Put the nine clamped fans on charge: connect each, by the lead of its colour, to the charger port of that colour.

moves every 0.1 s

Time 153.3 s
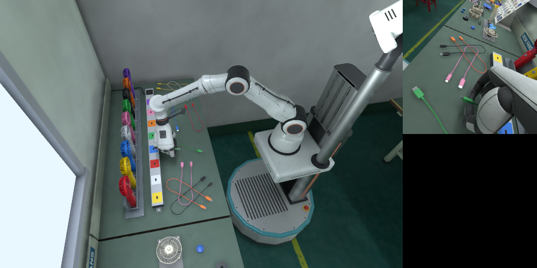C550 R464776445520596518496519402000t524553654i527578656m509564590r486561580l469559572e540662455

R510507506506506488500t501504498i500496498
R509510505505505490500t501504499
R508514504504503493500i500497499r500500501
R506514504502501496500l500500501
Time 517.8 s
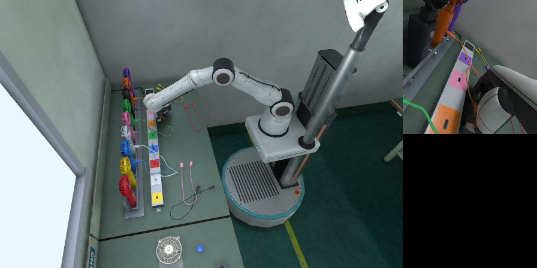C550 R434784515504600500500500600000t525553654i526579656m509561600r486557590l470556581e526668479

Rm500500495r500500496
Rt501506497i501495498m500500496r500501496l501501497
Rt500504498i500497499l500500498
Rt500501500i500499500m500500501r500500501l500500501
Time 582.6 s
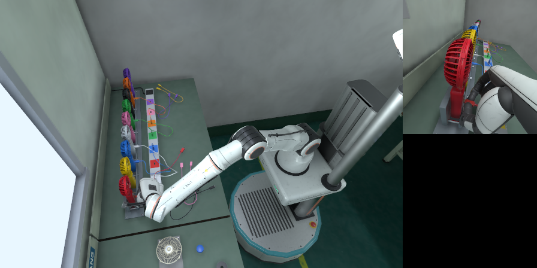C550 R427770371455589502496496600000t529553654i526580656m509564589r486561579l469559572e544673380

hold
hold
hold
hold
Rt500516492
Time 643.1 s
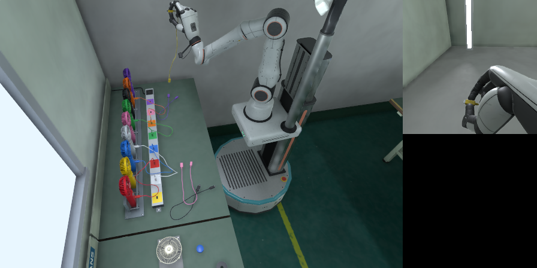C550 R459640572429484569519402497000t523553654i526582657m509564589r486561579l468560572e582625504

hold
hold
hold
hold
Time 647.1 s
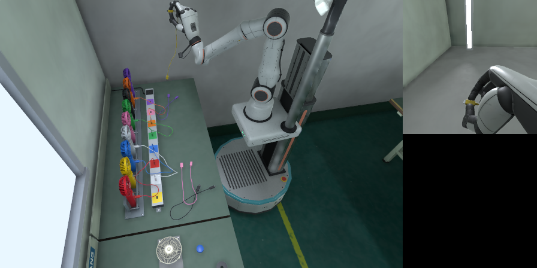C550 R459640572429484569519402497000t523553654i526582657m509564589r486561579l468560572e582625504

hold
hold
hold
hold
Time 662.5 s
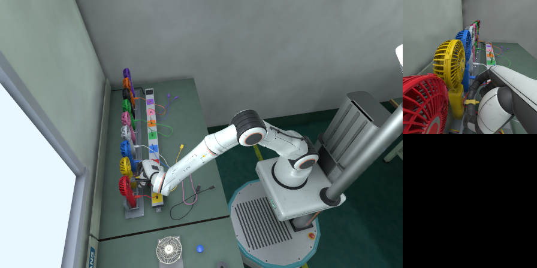C550 R421770396444583498494498600000t522555653i531581656m509564589r485562578l468559572e542656383

hold
hold
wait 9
R500499499
R504499500
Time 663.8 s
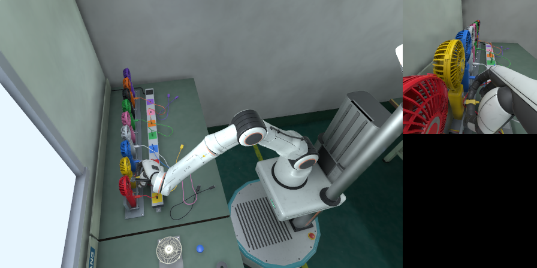C550 R421770396444583498494498600000t522555653i531581656m509564589r485562578l468559572e542656383

R507498500t505514493i498485492r500499501
R510498501
R511498502t504510495i499489494m500500499
R509497503t503506498i501493497m500501499r500501499
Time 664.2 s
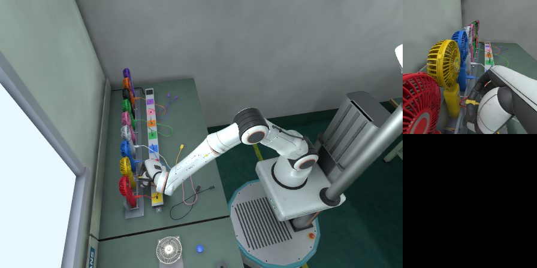C550 R425770396444583498494498600000t523554653i526582657m509564589r485561579l468559572e544653383

R506498502t502506498i501493497
Rt502506498
Rm500500501
hold
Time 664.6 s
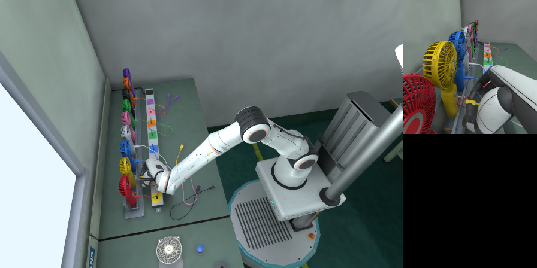C550 R426769396444583498494498600000t523554654i526582657m509565588r485562578l469559572e545652383

hold
Rr500499501
R502499501
R502498502
hold
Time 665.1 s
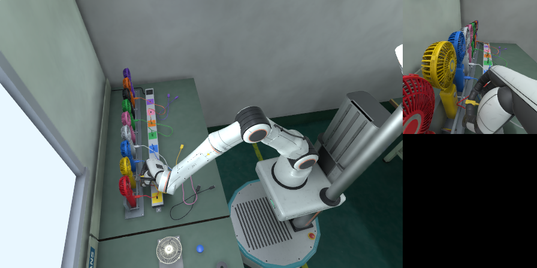C550 R426769397444583498494498600000t523554654i526582657m509565589r485561579l468559572e545652383

hold
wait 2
R499500494t502507497i502492496
R497501488500501500500
R495501487t502508497
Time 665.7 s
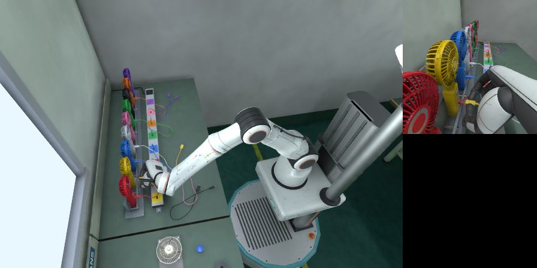C550 R425770394444583498495498600000t524554654i526582657m509565589r485561579l468559572e544653382

R494501489
R494500493
R495499498i501491495
R497499503
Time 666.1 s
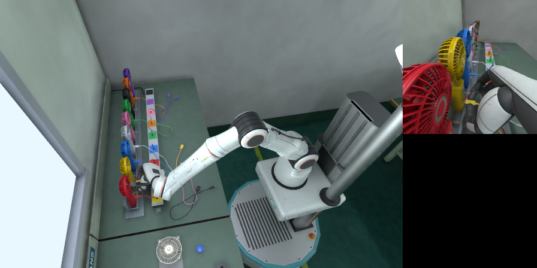C550 R423770391444583499495498600000t524554654i526582657m509565589r485561579l468559572e542655381

R498499507
R498499509
R499499509
R499498509
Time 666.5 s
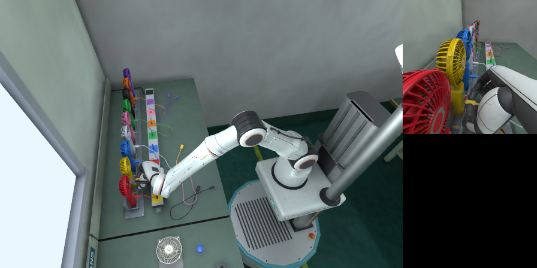C550 R422770394444583499495498600000t524554654i526582657m509565589r485561579l468559572e542656382

R499498510t502509496i501490495
R499499511t503511495i502488494
R499499511t503513494i503487493
R498499511t503514493i503485492
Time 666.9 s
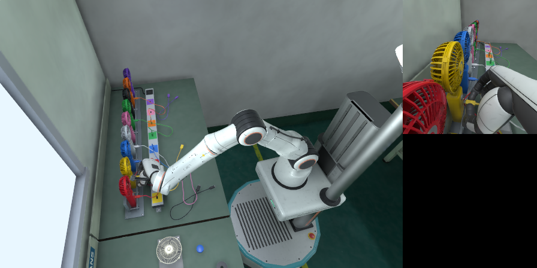C550 R421770398444583499496498600000t524554654i526582657m509565589r485561579l468559571e542656383

R497499510t503516493i502484491
R498500508t503515493
Rt502511496i502489494m500500499r500501499
Rt502507497i501492496
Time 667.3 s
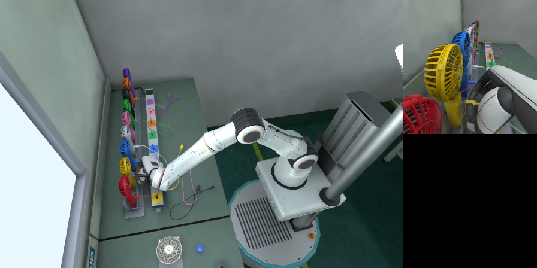C550 R420770401444583499495498600000t523554654i526581657m509565589r485561579l468559572e541656385

R503499497
R504499493
R504499490m500500501
R504499488
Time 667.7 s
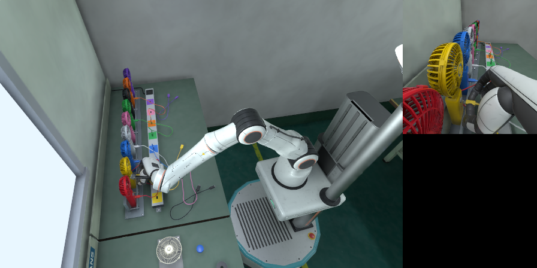C550 R421770398444583498495498600000t523554654i526582657m509565588r485562579l468559572e542655384

R504499489
R503499493
Rt502509496i502490495r500499500
Rt502511495i502488494
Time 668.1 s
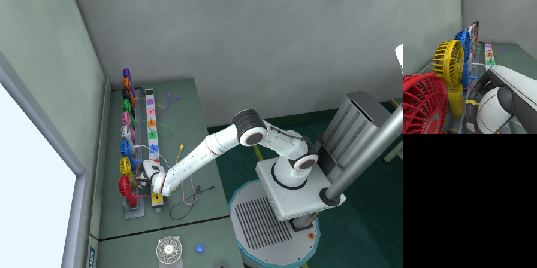C550 R422770395444583499495498600000t523554654i526582657m509565589r485562579l468559572e542655382

Rt503513495i503487493
Rt503515493i503484491
R500499501498501501500t504517492i504483490
R500498501496502501500i503483490
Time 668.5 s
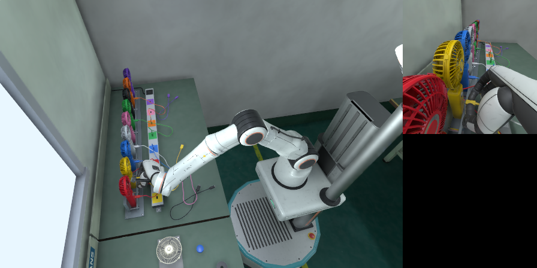C550 R422770395444583498495499600000t523554654i526582657m509565589r486561579l468559572e542655383

R499498501
R498498500
R498500500
R498501500500500500500
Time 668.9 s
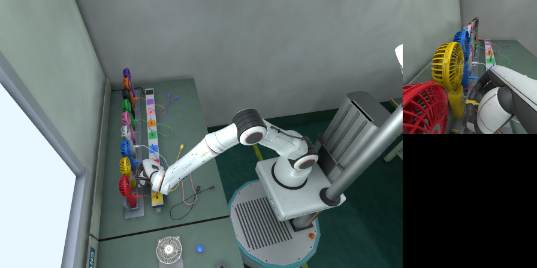C550 R421770395443582496496502600000t523554654i526581656m509565589r486561579l468559572e542655383

R499499499
R499497499t503515493i503485492
R499498500t503516492i503483491
R499500500
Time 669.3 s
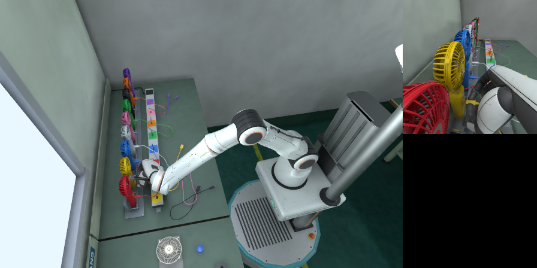C550 R421770395444583496496502600000t523554654i526581657m509565589r486561579l468559572e542655383

R499499500
R498498499
hold
R498499499
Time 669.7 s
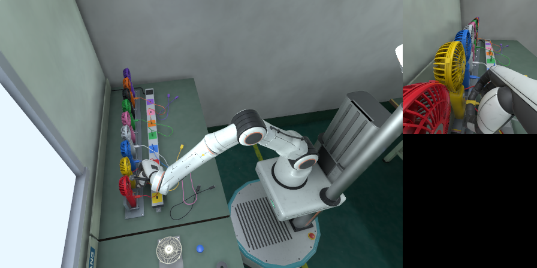C550 R421770395444583496496502600000t523554654i526581656m509565589r486561579l468559572e542656383

hold
R498498500
R498498500
hold
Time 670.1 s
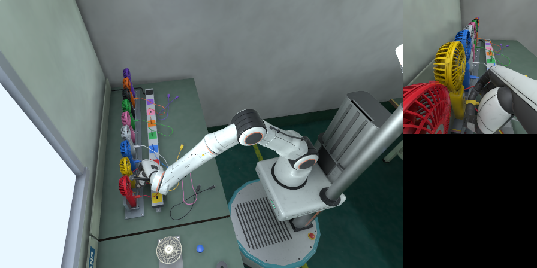C550 R420770395444583496496502600000t522554654i526581656m509565589r486561579l468559572e542656383

hold
hold
hold
hold
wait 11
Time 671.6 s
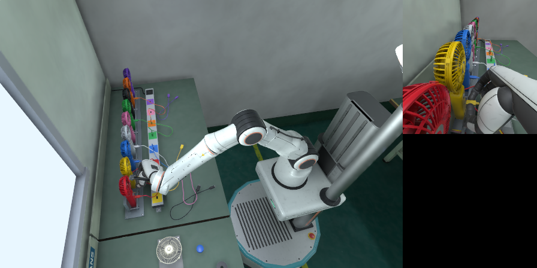C550 R420770395444582496496502600000t523554654i526581656m509565589r486561579l468559572e542656383

hold
hold
hold
hold
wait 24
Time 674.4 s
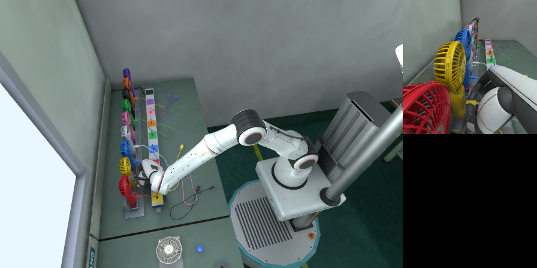C550 R420770395444583496496502600000t523554654i526581656m509565589r486561579l468559572e542656383

hold
hold
hold
hold
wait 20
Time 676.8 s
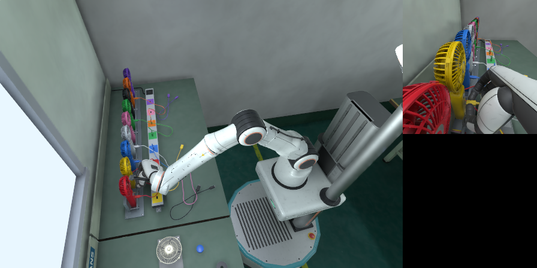C550 R420770395444583496496502600000t523554654i526581656m509565589r486561579l468559572e542656383

R497499499500500498500
R496499499501500497500t504521489i504480489
R495499499501500498500t504521488i504479488
R496499498500500499500t505521489
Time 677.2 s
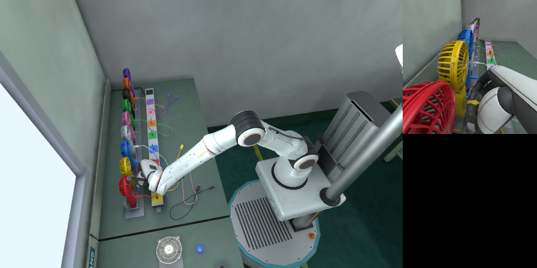C550 R420770395446584497496501600000t522555653i527581656m509565589r486561579l468559572e541657383

R496499498
R496499498
R496499498
R495499498
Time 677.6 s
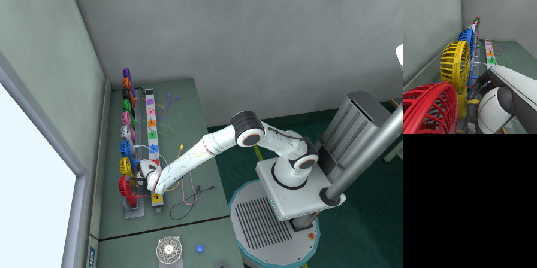C550 R419770395447585497496501600000t521556652i528581656m509565589r486561579l468559572e540657383

hold
hold
hold
hold
hold
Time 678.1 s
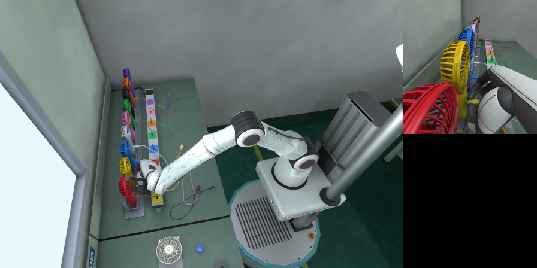C550 R419770395447585497496501600000t521556653i528581656m509565589r486561579l468559572e540657383

hold
hold
hold
hold
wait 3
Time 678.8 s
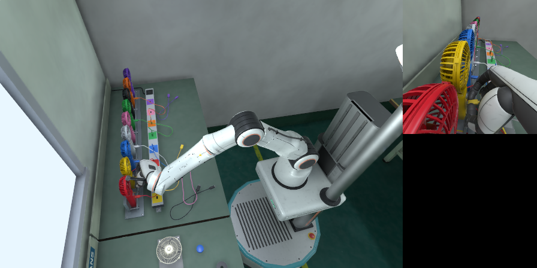C550 R419770395447585497497501600000t521556653i528581656m509565589r486561579l468559572e540657383

hold
hold
R498499498t506518491i502480489
R500499499t506515493i501483491
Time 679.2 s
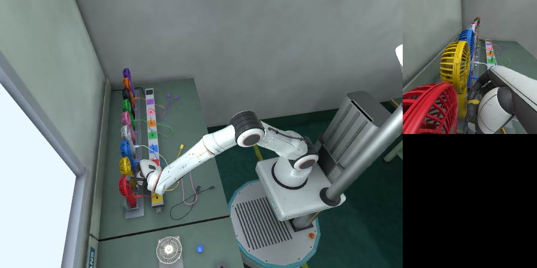C550 R419770395446584497496501600000t521556653i526581656m509565589r486561579l468559572e540657383

Rt506513494i502485492
Rt505512495i503486493
Rt505511495i503487493
Rt504511496
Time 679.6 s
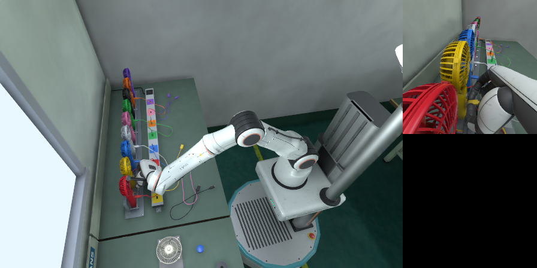C550 R419770395447585497496501600000t522555653i527582657m509565589r486561579l468559572e540657383

Rt504510496i501488494
hold
Rt504510496i501489494
hold
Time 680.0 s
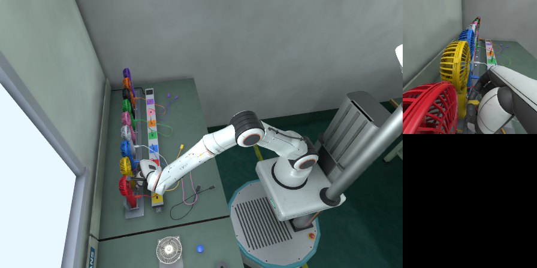C550 R419770395447585497496501600000t522555653i526582657m509565589r486561579l468559572e540657383

hold
Rt504509497i502489495
hold
hold
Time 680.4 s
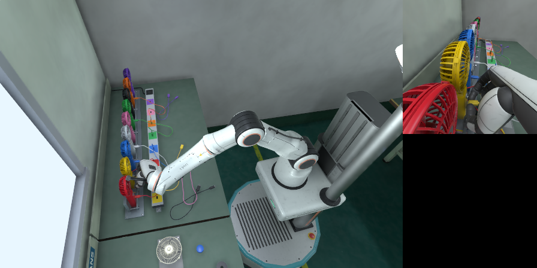C550 R419770395447584497496501600000t522554654i526582657m509565589r486561579l468559572e541657383

hold
hold
hold
hold
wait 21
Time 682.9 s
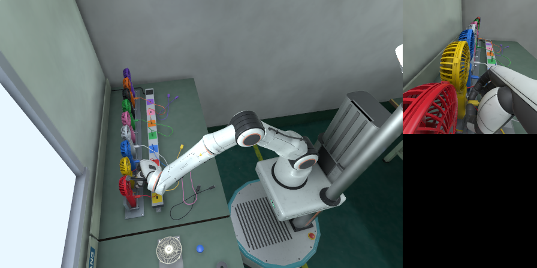C550 R419770395447584497496501600000t523554654i526582657m509565589r486561579l468559572e541657383

hold
hold
hold
hold
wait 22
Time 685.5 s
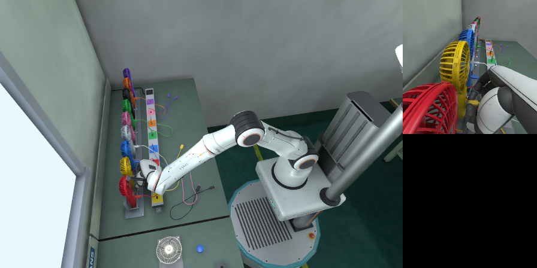C550 R419770395447585497496501600000t523554654i526582657m509565589r486561579l468559572e540657383

hold
hold
hold
hold
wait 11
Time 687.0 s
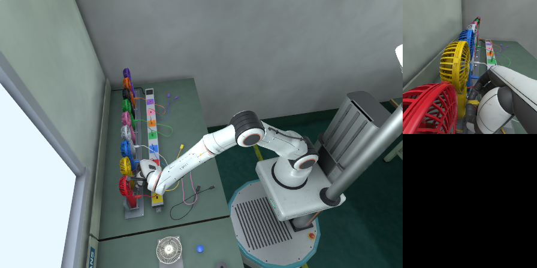C550 R419770395447585497496501600000t524554654i526581657m509565589r486561579l468559572e540657383

hold
hold
hold
hold
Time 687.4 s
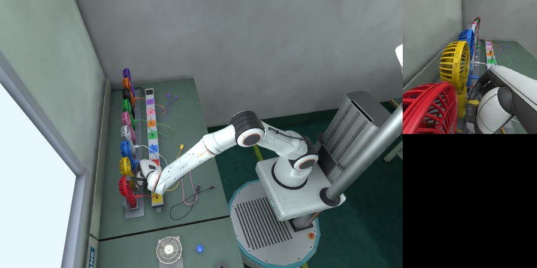C550 R419770395447585497496501600000t524554654i526581657m509565589r486561579l468559572e540657383

hold
R504500500
R508498501
R514493502
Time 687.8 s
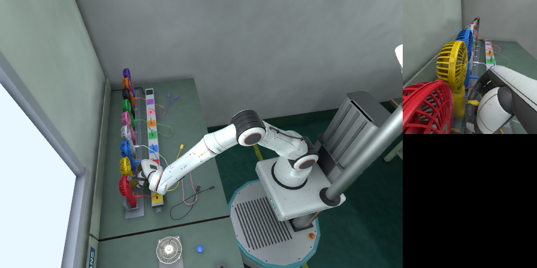C550 R421770395447585497496501600000t524553654i526581657m509565589r486561579l468559572e541656383

R519486503
R519480501501499501500t501509496i501491496
R516479499502497501500t501508496i501492496
R513482498506494500500t501509496i501491496
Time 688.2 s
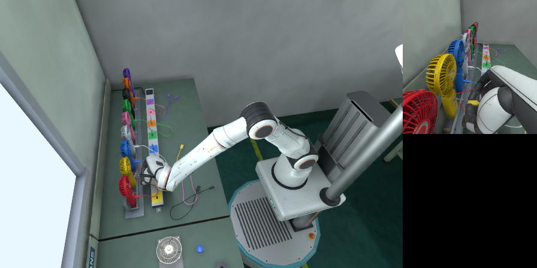C550 R429762395445584497492499600000t524553654i526581657m509565589r486561579l468559572e549648384

R512485499511490500500i502492496
R510488499513488500500i502491495
R508490498513487500500t502510495i502490494
R508492498513487501500
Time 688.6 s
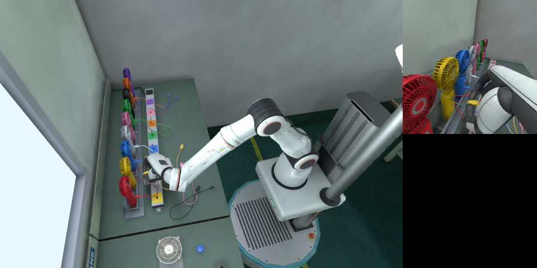C550 R433757395445584503474479594000t524553654i526581656m509565589r486561579l468559572e554644384

R508492498513487501500i502490495
R507493499512487501500
R507493499512486501500
R508494499512486501500
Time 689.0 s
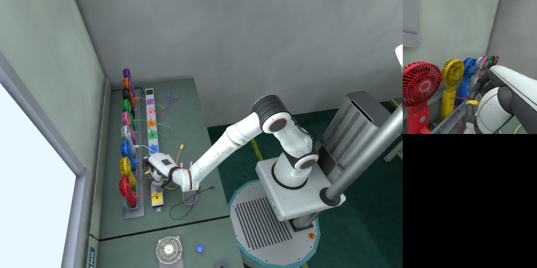C550 R436754394444582507455462581000t524553654i527581656m509565589r486561579l468559572e558641385

R509494498511486502500
R509494498511485501500
R509494497511485501500
R509494497510485501500
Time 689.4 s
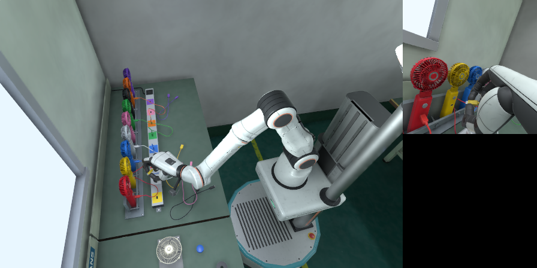C550 R439751393440580508440449561000t524553654i527581656m509565589r486561579l468559572e562638387

R510495497509484501500
R511494498509484502500
R511495497509484502500
R511495497509484501500
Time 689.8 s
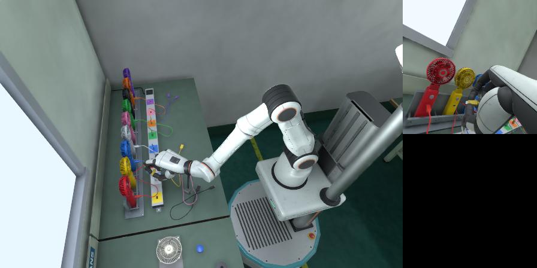C550 R443749391437578505429440536000t524553654i527581656m509565589r486561579l468559572e566635391

R511497496508484501500
R511497496507483501500
R512498496507482500500
R512498496507483500500
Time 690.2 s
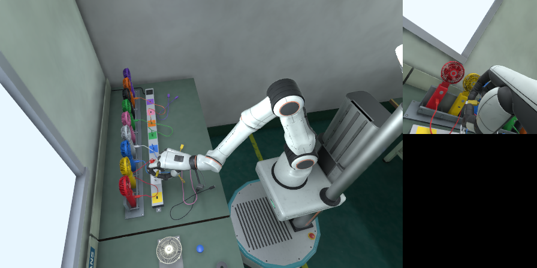C550 R448748389436577498423437509000t524553654i527581656m509565589r486561579l468559572e569633395

R512500496507483500500
R511501495507482500500
R511501495507482500500
R510502495506482500500
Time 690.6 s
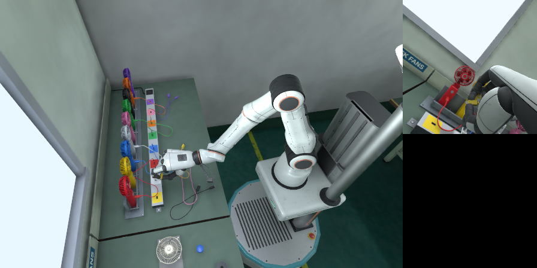C550 R453749386437578491425437481000t524553654i527581656m509565589r486561579l468559572e571632400

R509504495506482500500
R508505495507483499500
R507505495507483499500
R506506496507482499500
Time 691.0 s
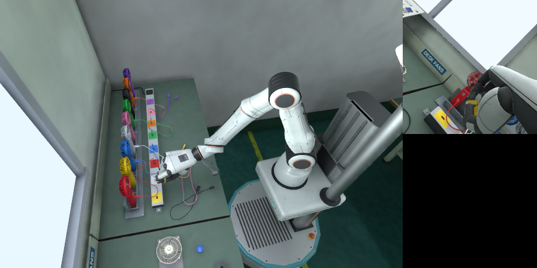C550 R457752383442579484433441455000t524553654i527581656m509565589r486561579l468559572e570633404

R505507496507482499500
R504508496507483499500
R503507496508483499500
R502508497508483499500
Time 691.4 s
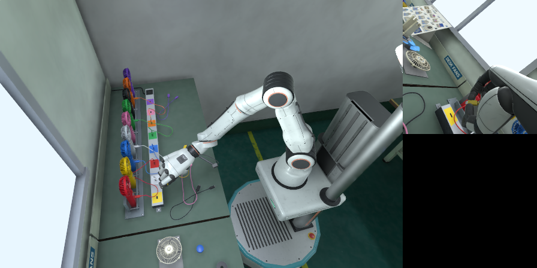C550 R459756381448582479447449432000t524553654i527581656m509565589r486561579l468559572e567635407

R502508497508483499500
R501508497509484499500
R501507497509484500500
R501507496509484500500
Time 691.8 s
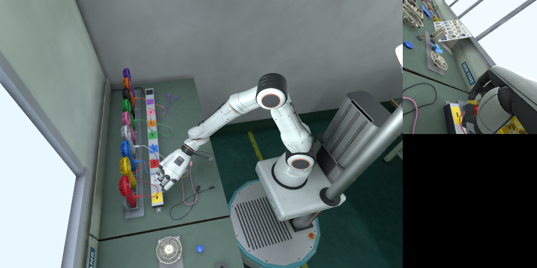C550 R460760379453586478467460415000t524553654i527581656m509565589r486561579l468559572e562638409

R501507497510484500500
R500507497510484499500
R500507497510485499500
R500507497510485500500
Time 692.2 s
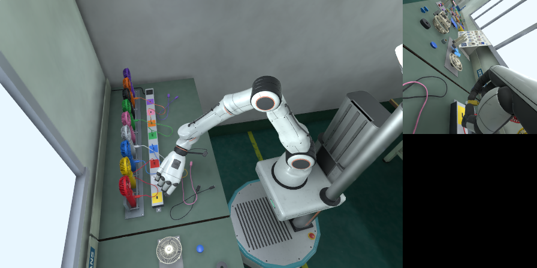C550 R459764378459589481488474404000t524553654i527581656m509565589r486561579l468559572e558641409

R500507497511485500500
R499508498511485500500
R499510497511485500500
R499512497510487499500
